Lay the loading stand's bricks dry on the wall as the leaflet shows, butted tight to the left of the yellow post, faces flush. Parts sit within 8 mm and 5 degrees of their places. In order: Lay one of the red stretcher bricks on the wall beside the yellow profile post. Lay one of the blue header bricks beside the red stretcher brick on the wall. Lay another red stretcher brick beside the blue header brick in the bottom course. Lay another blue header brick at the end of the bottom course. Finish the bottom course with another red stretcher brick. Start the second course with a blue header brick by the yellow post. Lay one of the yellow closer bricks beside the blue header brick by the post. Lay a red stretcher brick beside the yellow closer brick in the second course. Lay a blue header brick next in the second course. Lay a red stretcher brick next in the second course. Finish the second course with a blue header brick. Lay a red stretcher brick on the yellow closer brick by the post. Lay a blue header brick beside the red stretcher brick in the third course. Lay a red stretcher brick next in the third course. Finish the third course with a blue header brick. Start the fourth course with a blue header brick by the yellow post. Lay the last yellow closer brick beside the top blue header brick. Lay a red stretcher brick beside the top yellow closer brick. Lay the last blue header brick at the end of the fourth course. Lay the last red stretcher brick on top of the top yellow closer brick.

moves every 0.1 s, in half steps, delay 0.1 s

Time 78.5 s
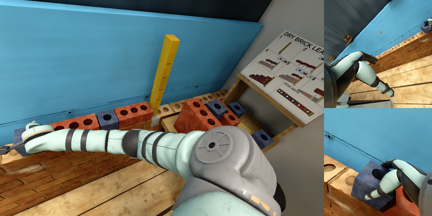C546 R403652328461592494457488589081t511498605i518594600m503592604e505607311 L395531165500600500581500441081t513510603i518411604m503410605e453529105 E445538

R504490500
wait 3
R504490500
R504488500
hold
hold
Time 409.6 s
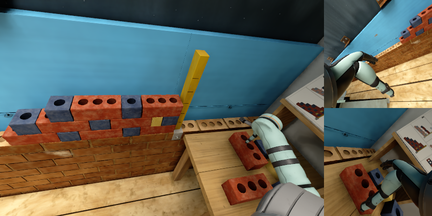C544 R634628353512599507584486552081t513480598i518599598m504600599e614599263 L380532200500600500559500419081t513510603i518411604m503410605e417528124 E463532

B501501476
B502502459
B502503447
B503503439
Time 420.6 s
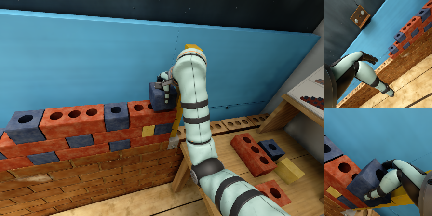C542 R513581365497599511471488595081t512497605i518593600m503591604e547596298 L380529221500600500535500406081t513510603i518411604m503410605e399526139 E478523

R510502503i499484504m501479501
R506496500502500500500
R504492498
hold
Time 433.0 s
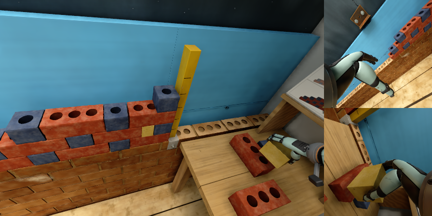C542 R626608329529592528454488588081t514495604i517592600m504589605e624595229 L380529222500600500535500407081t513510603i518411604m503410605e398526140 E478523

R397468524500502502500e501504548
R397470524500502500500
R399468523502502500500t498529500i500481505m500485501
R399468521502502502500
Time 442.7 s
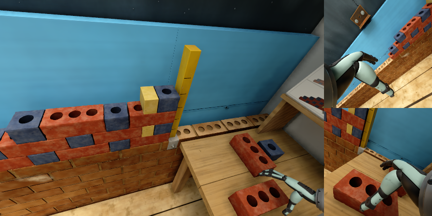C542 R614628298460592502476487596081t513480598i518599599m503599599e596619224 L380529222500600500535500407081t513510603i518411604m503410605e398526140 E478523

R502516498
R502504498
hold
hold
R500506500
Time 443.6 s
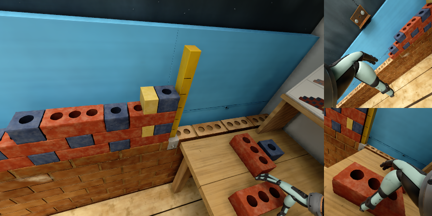C542 R614636298461592502476488596081t513480598i518599599m503599599e591621226 L380529222500600500535500407081t513510603i518411604m503410605e398526140 E478523

R500538498e473512517
R500526498
R500514500
hold
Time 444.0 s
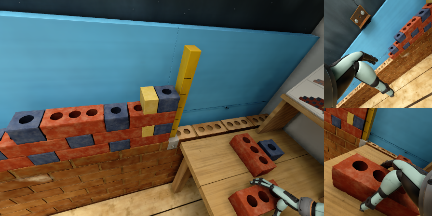C542 R614644297461592502476488596081t513480598i518599599m503599599e586623229 L380529222500600500535500407081t513510603i518411604m503410605e398526140 E478523

R500500498
Rt500502501i500498501m500498502
Rt500505502m500495503
Rm500495503
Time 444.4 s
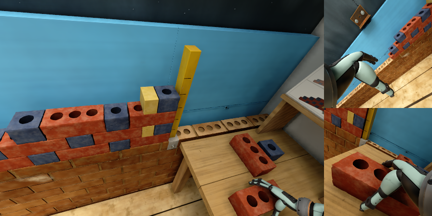C542 R614645298461592502476488596081t513480599i518599599m503598600e585624229 L380529222500600500535500407081t513510603i518411604m503410605e398526140 E478523

Rm500495503
Rt500498499m500495503
Rt500496498m500495502
Rm500494501
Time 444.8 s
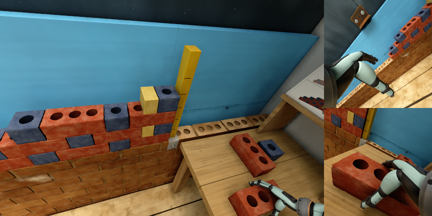C542 R614645298461592502476488596081t513483599i518599599m503592604e585624229 L380529222500600500535500407081t513510603i518411604m503410605e398526140 E478523

Rt500506502i500494502m500497500
Rt500521506i499485505m500493501
R502498498t501535506i499476506m500488501
Rt501534503i499476505m500486501
Rt501530501i499474505m500483501
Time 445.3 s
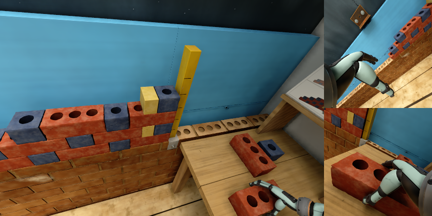C542 R614645298461592502476487596081t513493603i518593601m503589605e586624229 L380529222500600500535500407081t513510603i518411604m503410605e398526140 E478523

Rt501528501
R500500498500502500500m500483501
hold
hold
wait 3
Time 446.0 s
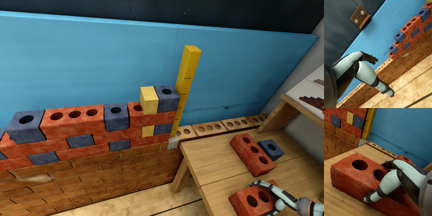C542 R614645298460592503477487596081t512494603i518591601m503587605e586624229 L380529222500600500535500407081t513510603i518411604m503410605e398526140 E478523

hold
R502500496
hold
R500498496
hold
R500496498
R500494498
Rt503528500m500482501
R500492498
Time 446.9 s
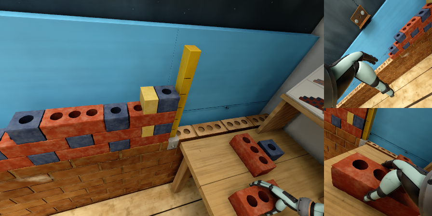C542 R614645298460592503477487596081t512495604i518592601m503589605e586623229 L380529222500600500535500407081t513510603i518411604m503410605e398526140 E478523

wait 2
R500490498
hold
R500488498
hold
R500486498
hold
R502486500t503527500i499474505m501481501
R502484500
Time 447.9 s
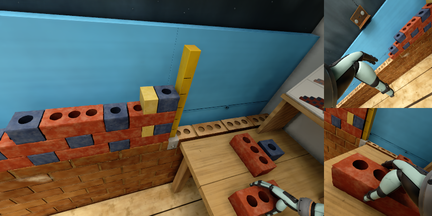C542 R614644297460592503477487596081t513495604i518592601m502588605e585623228 L380529222500600500535500407081t513510603i518411604m503410605e398526140 E478523

hold
R500484498
R500484496t501527500
hold
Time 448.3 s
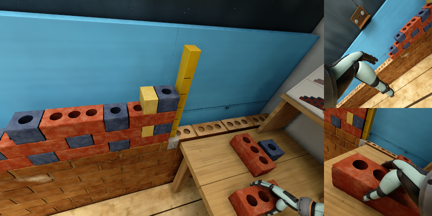C542 R614644297460592502477487596081t514495604i517592601m502588606e586623228 L380529222500600500535500407081t513510603i518411604m503410605e398526140 E478523

R502482498
hold
R500482498t501532499i500477504m501486500
R500484496
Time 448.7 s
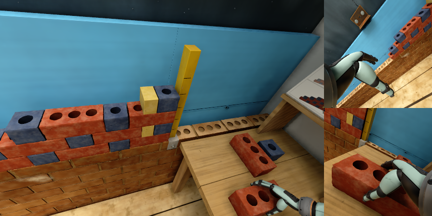C542 R614643297460592503477487597081t514494604i517591602m502588606e586623228 L380529222500600500535500407081t513510603i518411604m503410605e398526140 E478523

R502482496
R502480498
R500480498
R500480498
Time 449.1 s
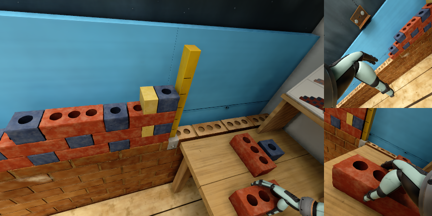C542 R614643297460592502477488597081t513495604i517591602m502588606e586623227 L380529222500600500535500406081t513510603i518411604m503410605e397526140 E478523

R500480498
R502480498
hold
R502472496
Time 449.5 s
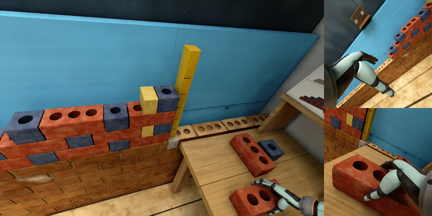C542 R614642297460592502477488597081t513495604i517591602m502588606e587623227 L380529222500600500535500407081t513510603i518411604m503410605e398526140 E478523

hold
hold
hold
hold
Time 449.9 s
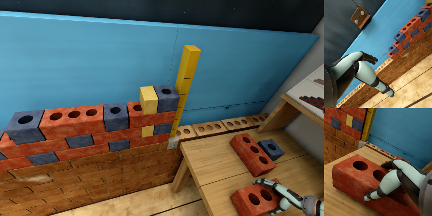C542 R614640297460592502477488597081t512495604i517591602m502589605e588622226 L380529222500600500535500407081t513510603i518411604m503410605e397526140 E478523

hold
R502484498
R500482498
R500480498e498502506
R496476498e496502506
R488470503e500500498
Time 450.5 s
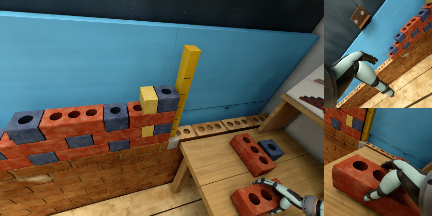C542 R614640297460592502477488597081t512495604i517591602m502589605e588622227 L380529222500600500535500406081t513510603i518411604m503410605e397526140 E478523

R478464505e500500494
R468460508e496502494
R457456514e492502496
R443450521e488504499
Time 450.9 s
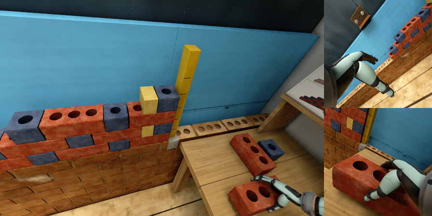C542 R609635299461592502477488597081t512495604i517591602m502589605e586623227 L380529222500600500535500406081t513510603i518411604m503410605e397526140 E478523

R429446528e486506505
R420442532502498500500e487510513
R414440539e487510523
R414440543e494508528
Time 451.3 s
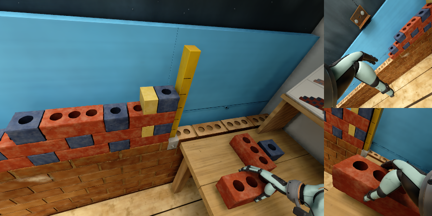C542 R593627304461592502477488597081t512495604i517591602m502589605e583624228 L380529222500600500535500407081t513510603i518411604m503410605e398526140 E478523

R418438546504500502500e517500523
R419438548e539492524
R418442546502498502500e530492542
R418442546e509498564
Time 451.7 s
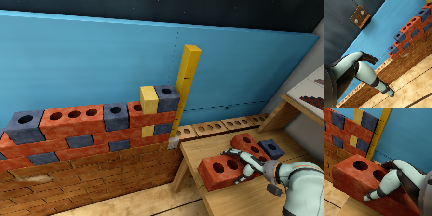C542 R574616314461592503477487596081t512495604i517591602m502589605e585624234 L380529221500600500535500407081t513510603i518411604m503410605e398526140 E478523

R417440549e498500576
R416440547e492496581
R414440541504498502500e486494581
R412440535e478492579
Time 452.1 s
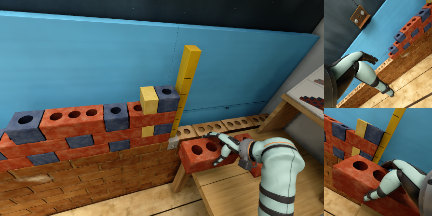C542 R555607324460592503476487596081t512495604i517591602m502589605e583623250 L380529222500600500535500407081t513510603i518411604m503410605e398526139 E478523

R409442529e472488578
R405444523e464486574
R403446513504500500500e456488569
R402448505
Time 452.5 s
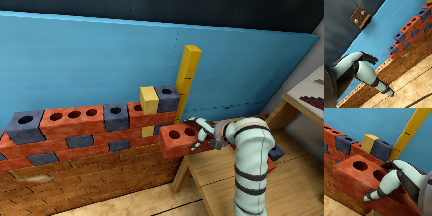C542 R534598330459591503476486596081t512495604i517591602m502589605e576620266 L380529221500600500535500407081t513510603i518411604m503410605e398526139 E478523

R400452499
R399454493502498502500e430486544
R399456487e420488534
R397458486e424484534
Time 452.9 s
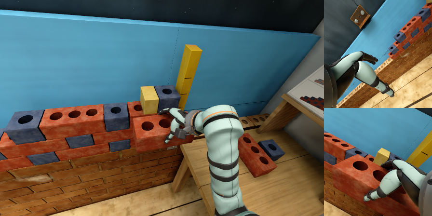C542 R511590329459591504476484596081t512495604i517591602m502589605e563616276 L380529221500600500535500407081t513510603i518411604m503410605e398526139 E478523

R397458488502500500500e442474541
R397460492e454466545
R404462501502498500500e452466539
R414464511e458462538
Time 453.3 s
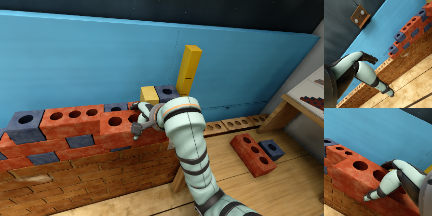C542 R488585326459591505475484596081t512495604i517591602m502589605e549610284 L380529221500600500536500407081t513510603i518411604m503410605e399526139 E478523

R429464524502500502500e470458540
R446466543e478458537
R461472560e488460539
R476476577504500500500
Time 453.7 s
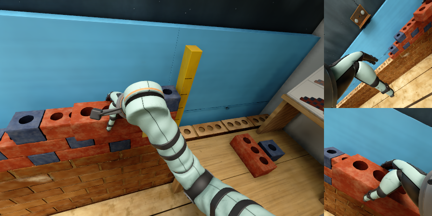C542 R470581331459591505475484595081t513495604i517591602m502589605e540601291 L380529221500600500535500407081t513510603i518411604m503410605e399526139 E478523

R492482581
R506486572
R513492553
R514496535
